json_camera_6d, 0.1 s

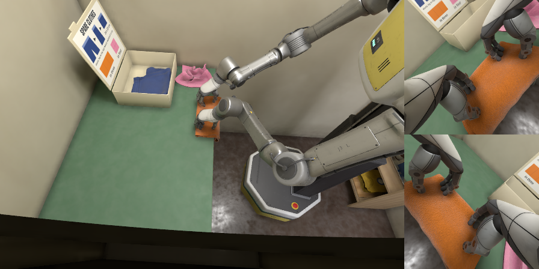R 36 -176 1080, 7 48 88, -97 25 -6, 41, tips 14 22 134, 24 79 135, 6 79 135, -11 80 131. L 28 -46 1006, 6 52 85, 94 25 -23, 41, tips 14 -21 134, 25 -79 135, 7 -79 136, -11 -81 131. Base. Camera 1654, 3 -50 -87
{"right": {"position": [0.036, -0.176, 1.080], "rotation": [0.250, 0.842, -0.479, -0.966, 0.251, -0.063], "gripper": 0.041, "thumb": [0.014, 0.022, 0.134], "index": [0.024, 0.079, 0.135], "middle": [0.006, 0.079, 0.135], "ring": [-0.011, 0.080, 0.131]}, "left": {"position": [0.028, -0.046, 1.006], "rotation": [0.335, -0.813, 0.477, 0.940, 0.254, -0.228], "gripper": 0.041, "thumb": [0.014, -0.021, 0.134], "index": [0.025, -0.079, 0.135], "middle": [0.007, -0.079, 0.136], "ring": [-0.011, -0.081, 0.131]}, "base": [0.000, 0.000, 0.000]}

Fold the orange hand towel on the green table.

{"right": {"position": [0.028, -0.176, 1.081], "rotation": [0.249, 0.843, -0.478, -0.966, 0.251, -0.062], "gripper": 0.044, "thumb": [0.014, 0.022, 0.134], "index": [0.025, 0.082, 0.136], "middle": [0.006, 0.081, 0.135], "ring": [-0.011, 0.080, 0.131]}, "left": {"position": [0.019, -0.047, 1.006], "rotation": [0.335, -0.813, 0.477, 0.940, 0.254, -0.227], "gripper": 0.044, "thumb": [0.014, -0.021, 0.134], "index": [0.025, -0.082, 0.135], "middle": [0.007, -0.082, 0.136], "ring": [-0.011, -0.081, 0.131]}, "base": [0.000, 0.000, 0.000]}
